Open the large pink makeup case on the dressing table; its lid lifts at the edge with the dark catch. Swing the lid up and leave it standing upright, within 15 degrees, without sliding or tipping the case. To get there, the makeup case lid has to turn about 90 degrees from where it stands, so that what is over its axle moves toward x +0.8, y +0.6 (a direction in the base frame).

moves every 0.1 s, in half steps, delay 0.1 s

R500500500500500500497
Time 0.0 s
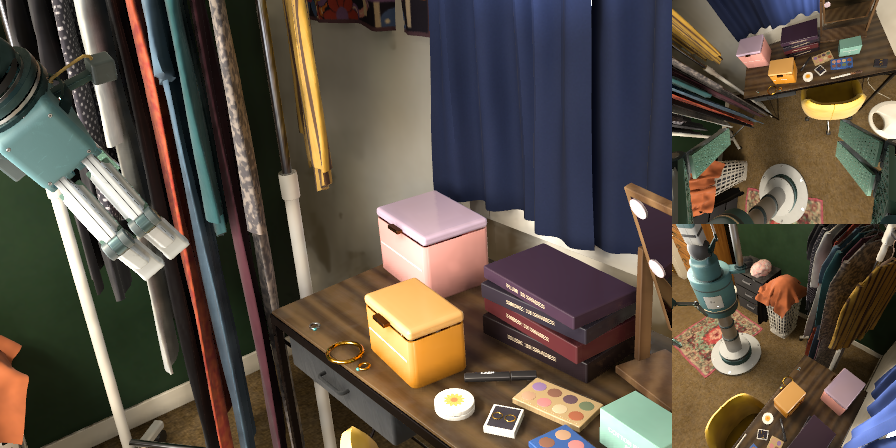C524 R434582457529582550549533419164e305421471

R506504513499496498500
R516508533496490495491
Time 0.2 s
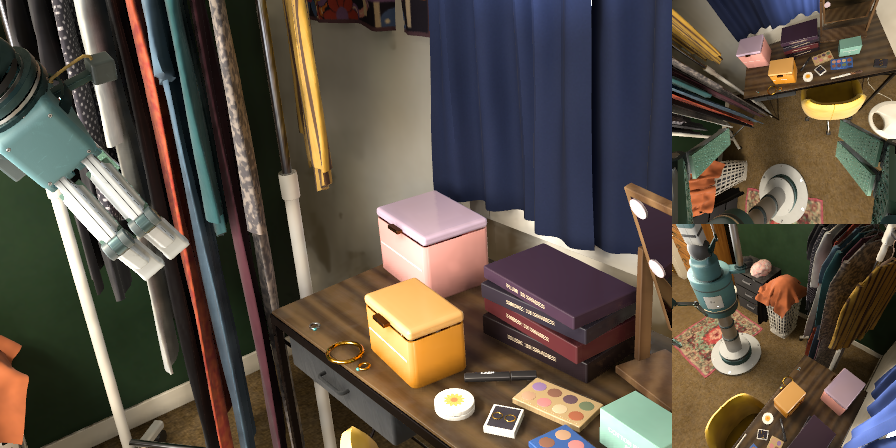C524 R435582458529582550550532420164e305421471

R531514560493484490500
R539520582491476484485
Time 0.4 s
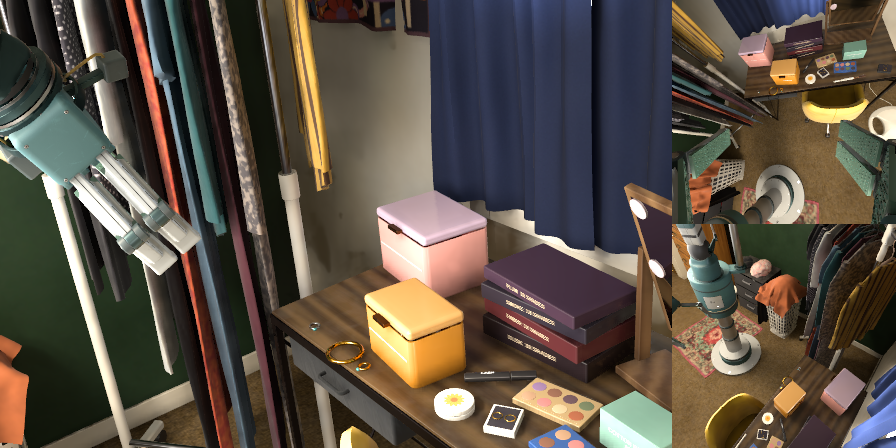C524 R438584465528582550556528422155e307422472

R546524597490472482500
R550524604490470480494
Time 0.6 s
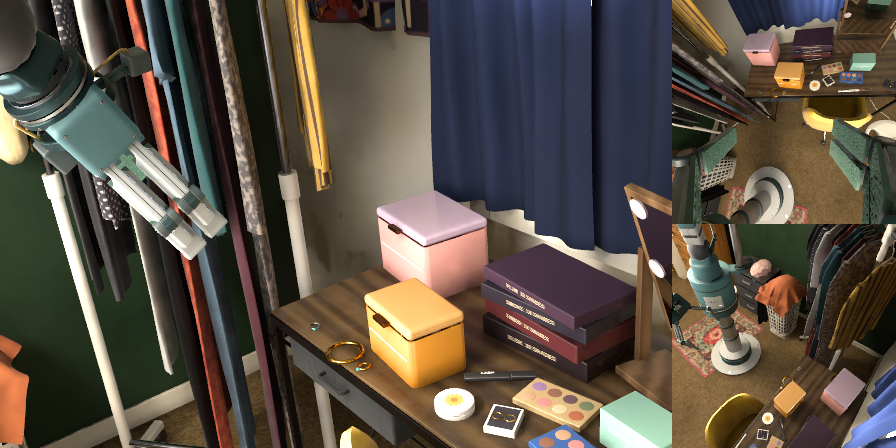C524 R443587475528582549566521428149e311422473

R551524606490470480500
R550524604492472480494
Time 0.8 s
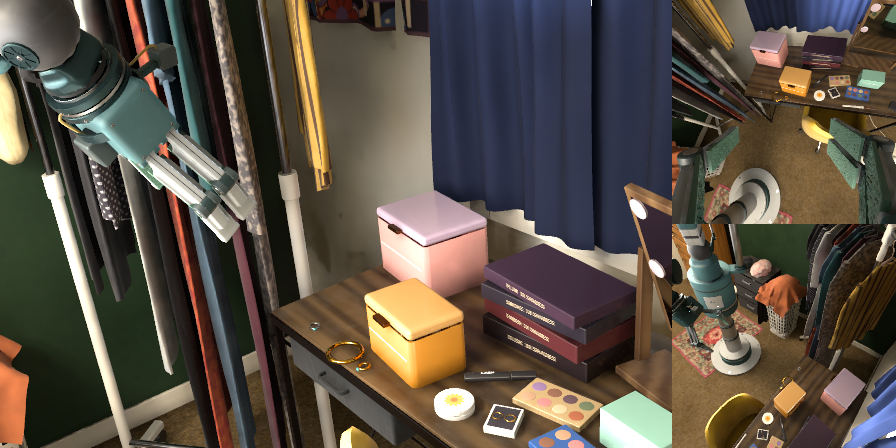C524 R449590487528583548575512435143e316423474

R550526604492472480500
R548526604492472481494
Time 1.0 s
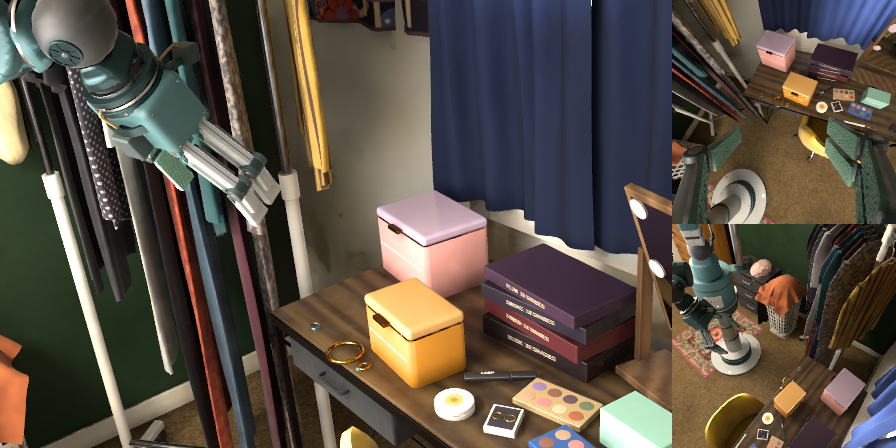C524 R454593499528583548583504444137e322424476

R550526604492472481500
R552528603494472481494
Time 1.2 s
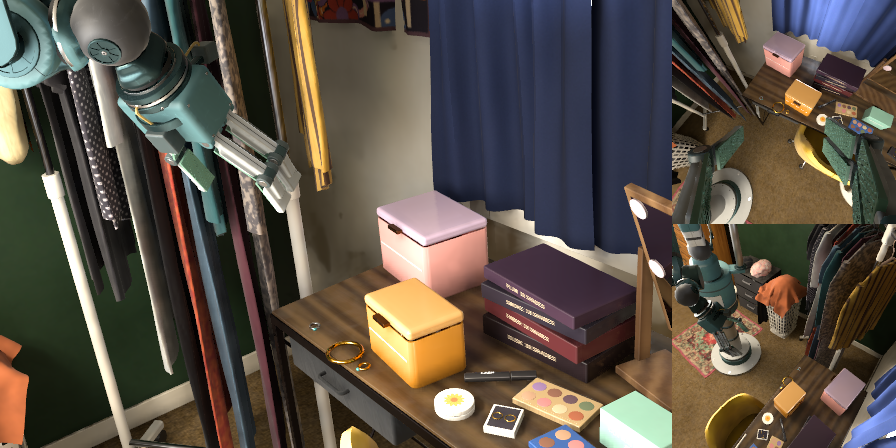C524 R460596510528583548588497453130e328426479

R550528604494472481500
R550530604492472481494
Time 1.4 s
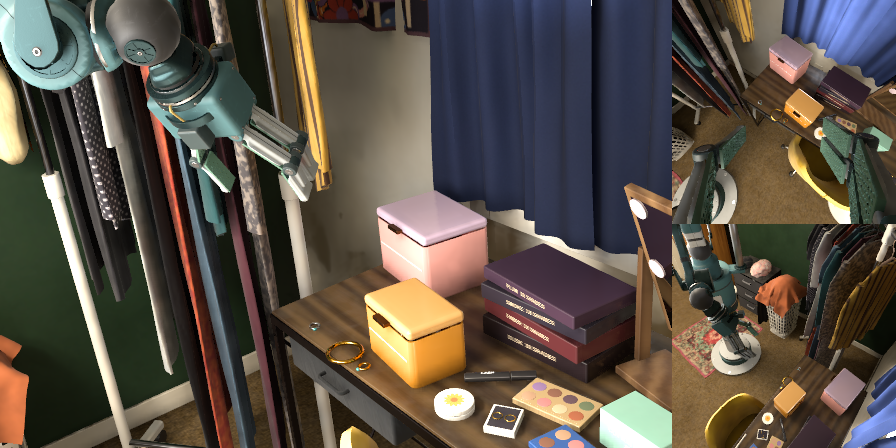C524 R466599522529583548593489464124e335428482

R550530602492474481500
R550532602493474483494
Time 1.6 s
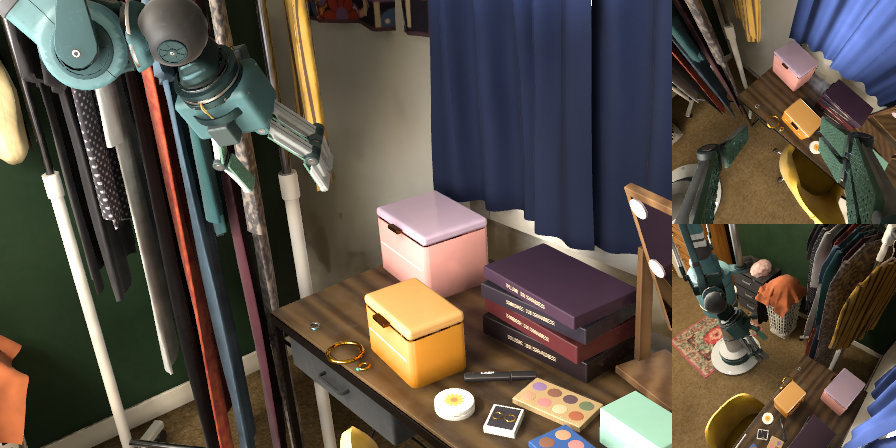C524 R472603534529583548595482474118e342431487

R550532602493474483500
R550534602493474483500
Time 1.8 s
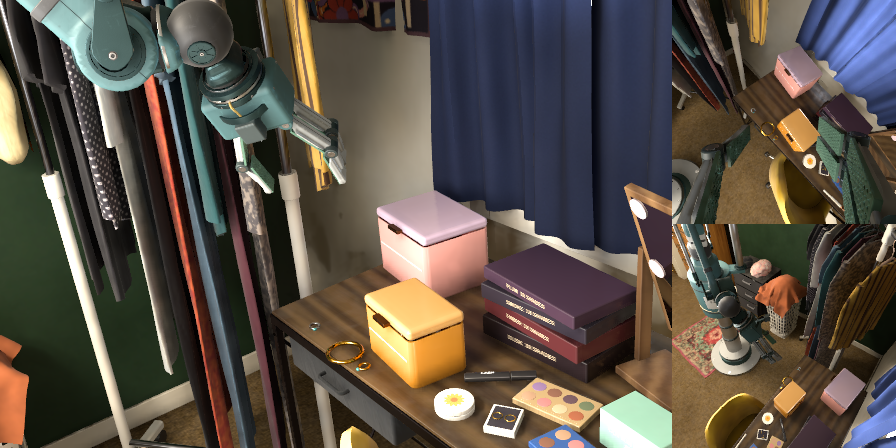C524 R477606545529583548596475485112e349434491

R550536602493474483500
R550538602493476483500
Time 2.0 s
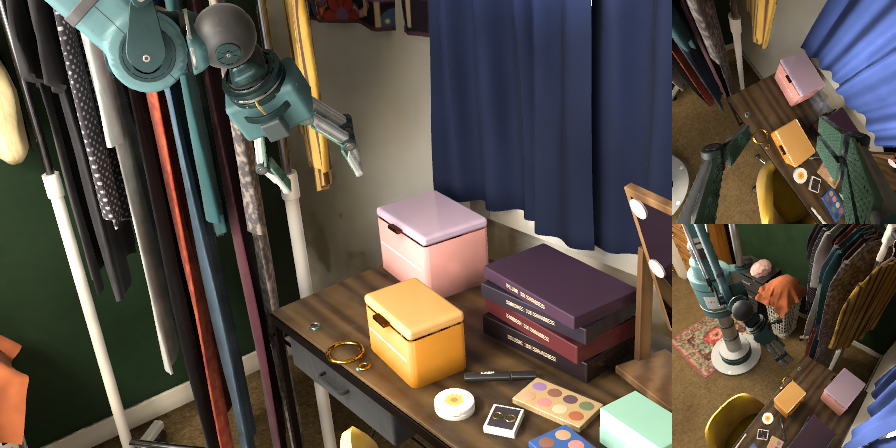C524 R483611556529583548595470496112e356439497

R550542602493476485500
R549544600493478485500
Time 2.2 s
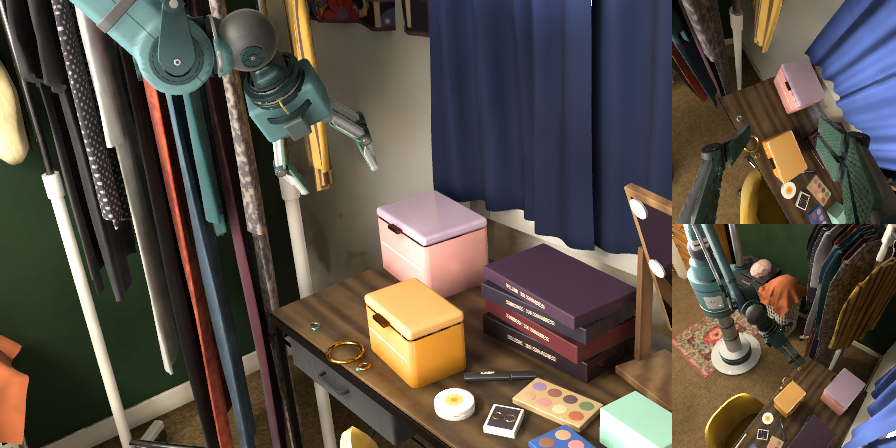C524 R488615568529583548593465506112e363443503

R550546596495478485500
R548548596495478485500
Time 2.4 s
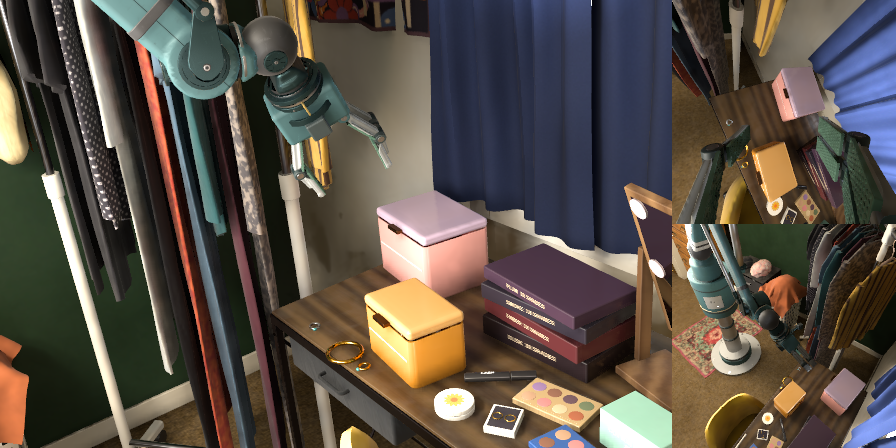C524 R494620579529583548590460515112e369449509

R547554594493480485500
R545560593494480487500
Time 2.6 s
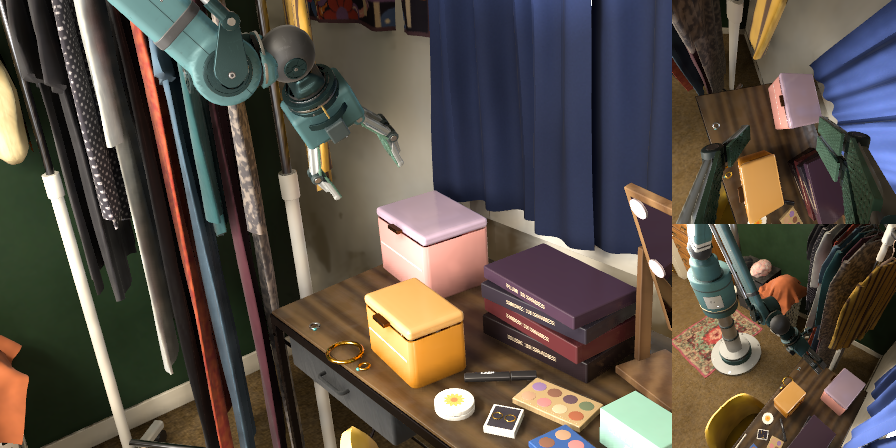C524 R499627590529583548587456523112e375455515

R541564581495482489500
R538568570497486489500
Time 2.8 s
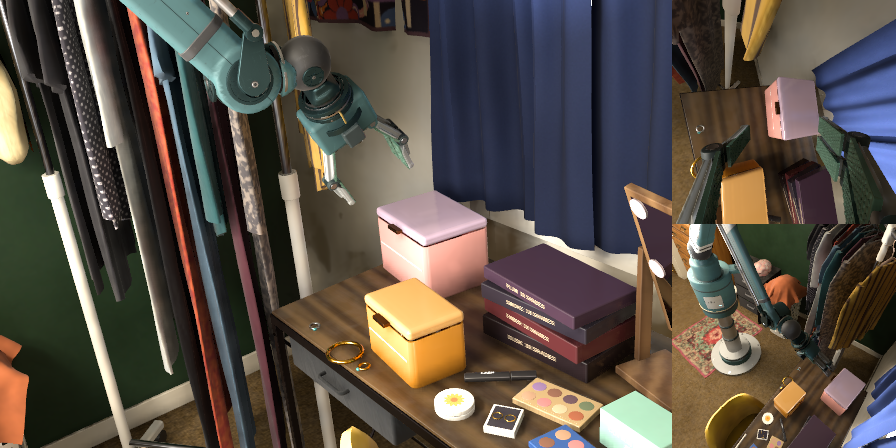C524 R504634599528583548583454531112e382463521

R529562554497490490500
R520556538498492494500
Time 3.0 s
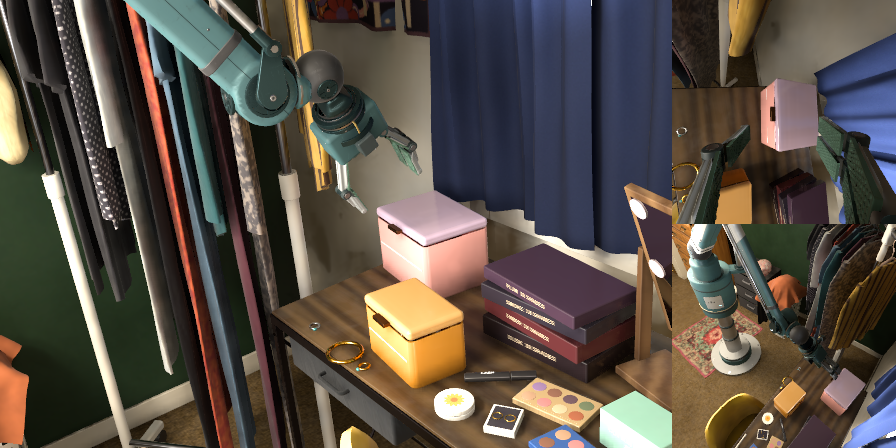C524 R506639604529583548581452534112e384466523

R513542523499494496500
R507528510
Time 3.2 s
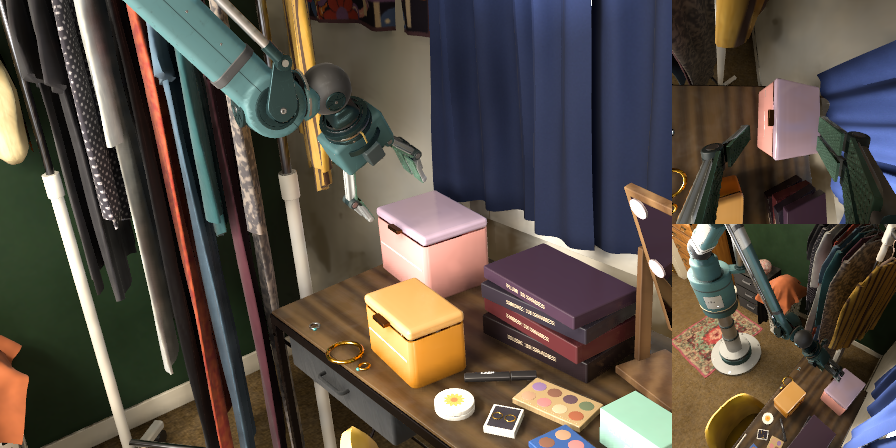C524 R509646608529582548578450537112e389474528

R503514503
hold
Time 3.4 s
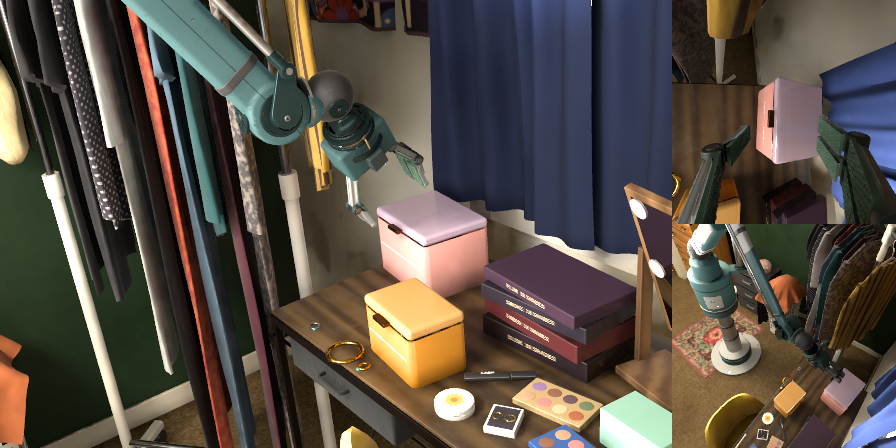C524 R509648609529582549578450537112e390475529

hold
R501502502
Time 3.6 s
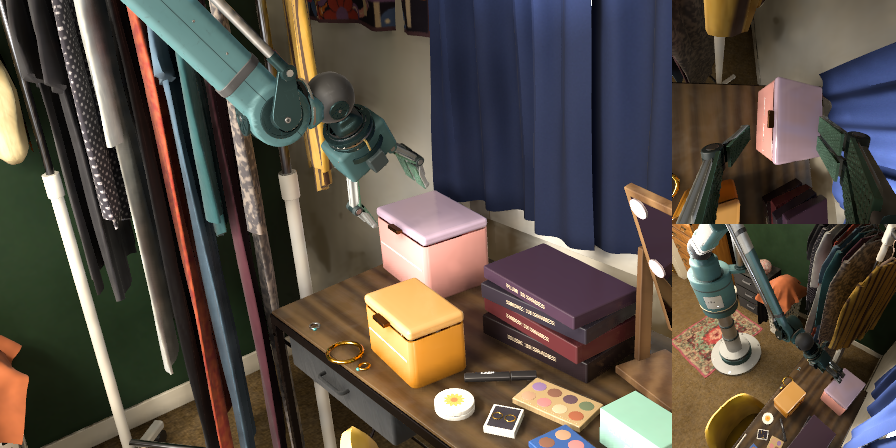C524 R509648609529582549578450537112e390475529

R510514512
R519526521
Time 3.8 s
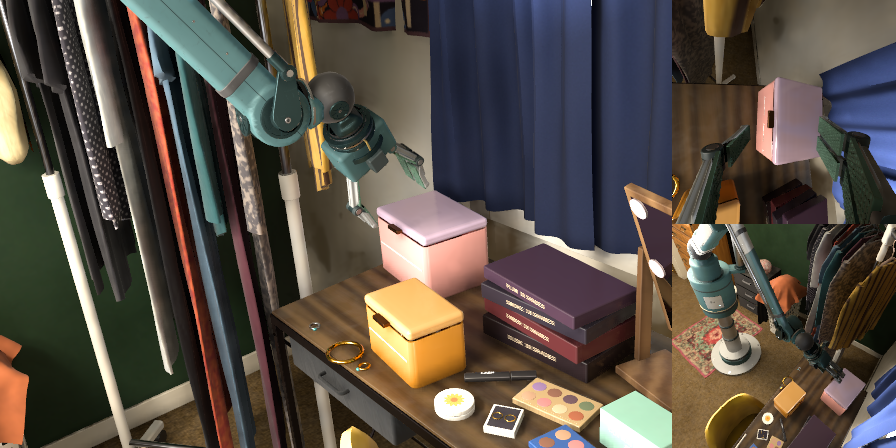C524 R510649610529582549578450537112e391476529

R526542530500502500500
R527552536
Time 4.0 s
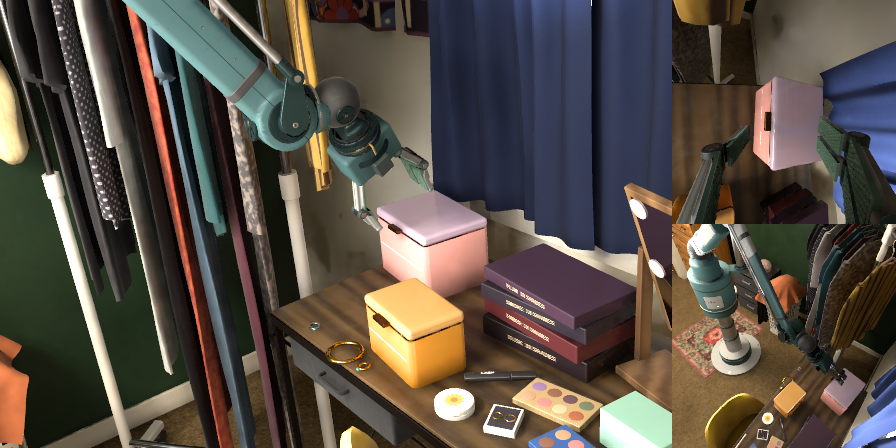C524 R513654613529582548579450537112e394481532

R527550534499502498500
R522542525
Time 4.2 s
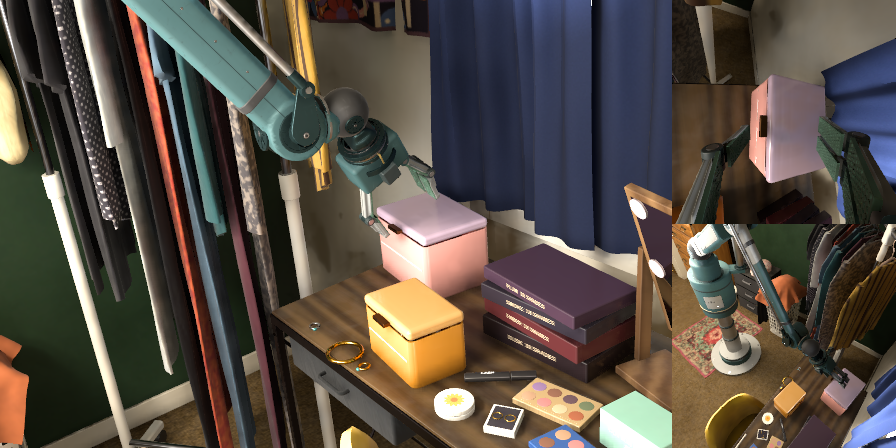C524 R516660617530582548579450536112e397487535

R515530516
R514524510
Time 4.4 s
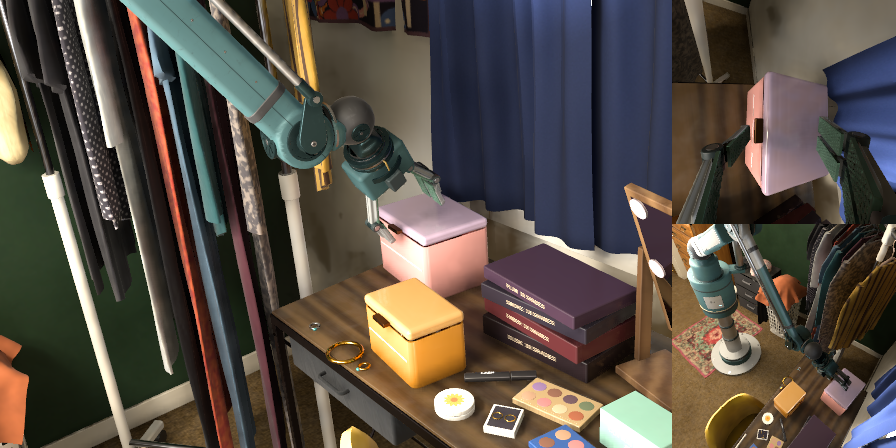C524 R518663619530582548579450536112e399491536

R509514508
R507506504
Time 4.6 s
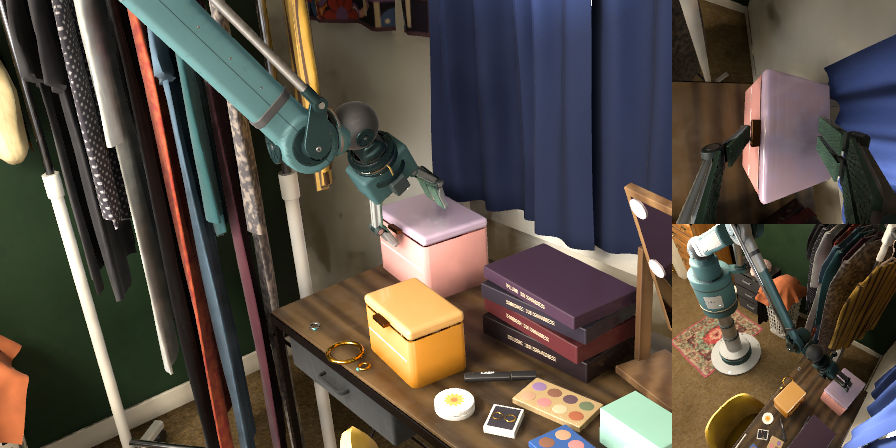C524 R519665620530582548579450536112e400493537

R504496501
R500488500
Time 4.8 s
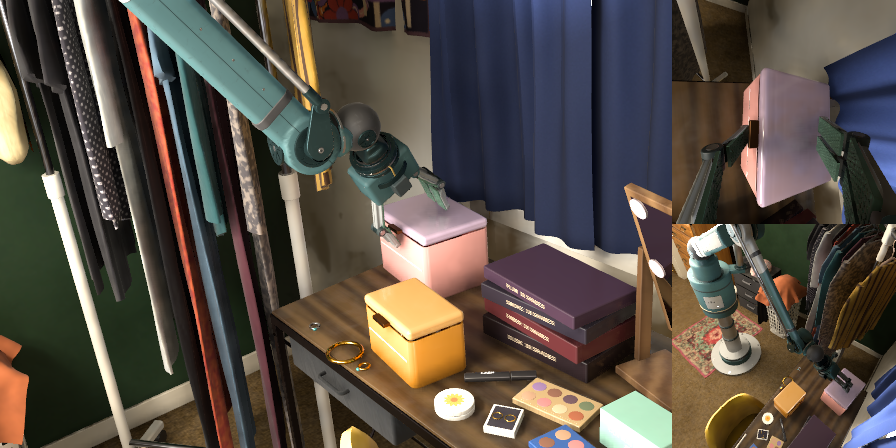C524 R520665620530582548579450536112e400493537

R498480501
R500476500
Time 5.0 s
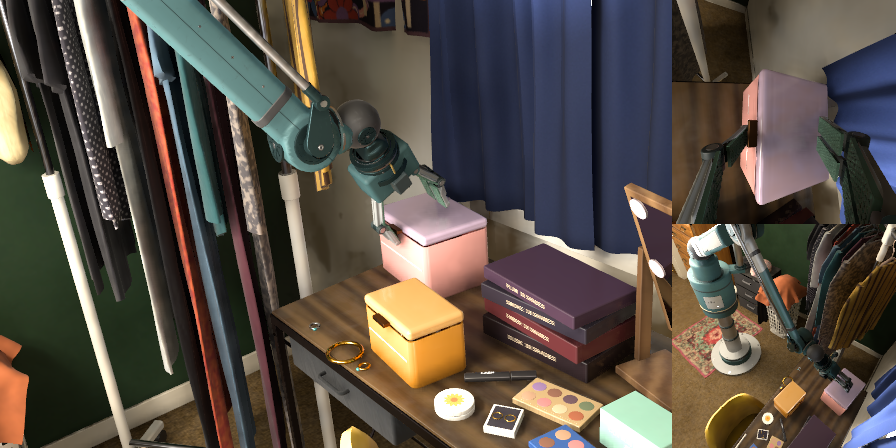C524 R519664620530582548579450536112e400493537

R502468499
R502460501
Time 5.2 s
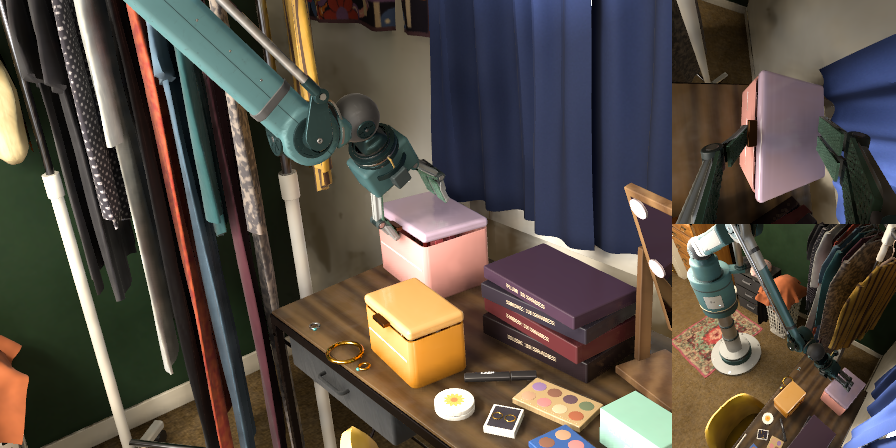C524 R520660620530582548579450536112e398489536

R507448502
R514440506
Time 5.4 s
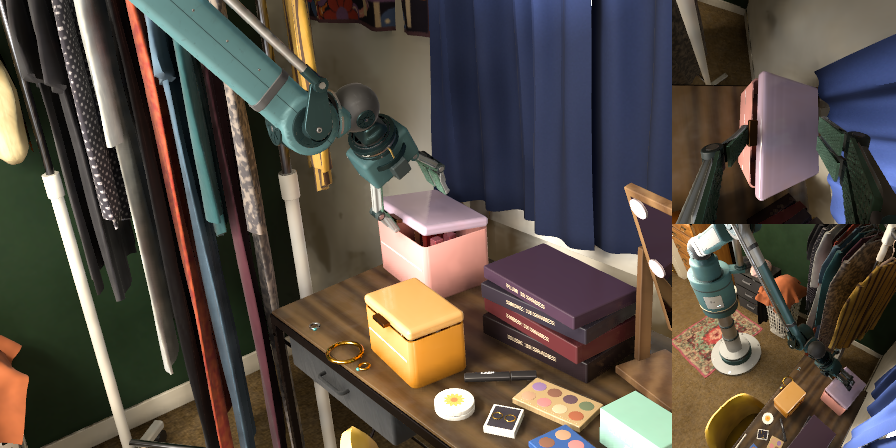C524 R520654621530583548579450536112e396486535

R522432510500500500500
R529426512501500502470
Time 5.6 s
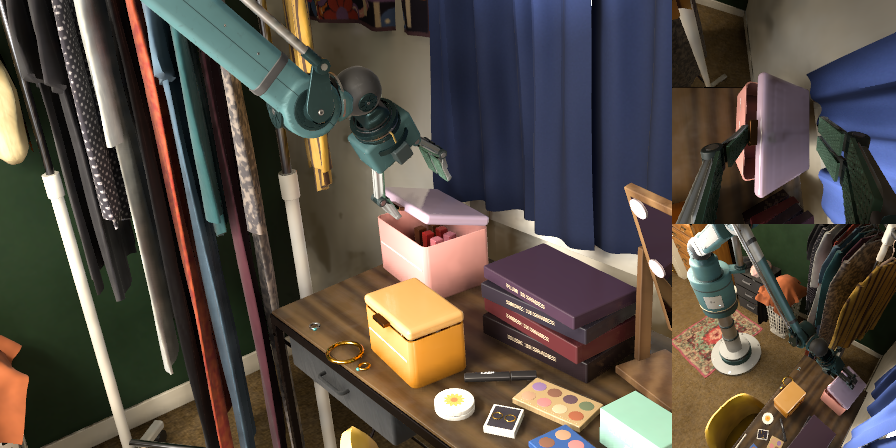C524 R523646622530583547579451537112e394483534

R531428512
R531434512502500499460
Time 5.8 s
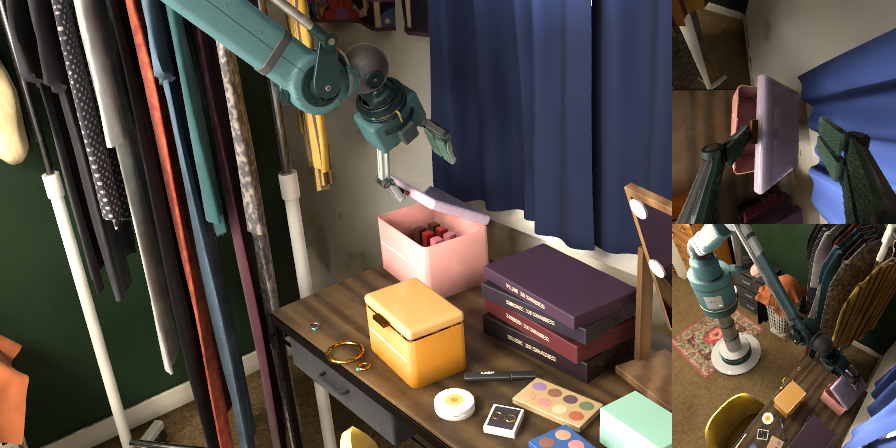C524 R525640623529584547580452537112e393481534

R534446515502500499460
R541458517500502500460
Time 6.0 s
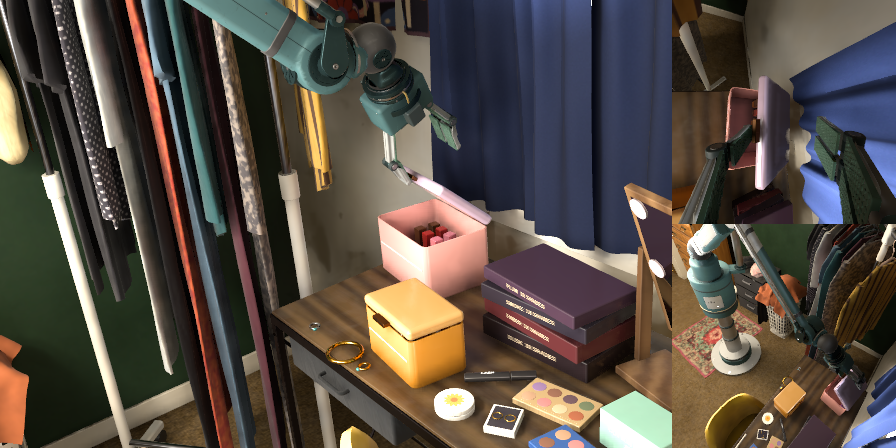C524 R529631624528584547580453537086e392479533

R546474520500502500460
R544484520502500499462
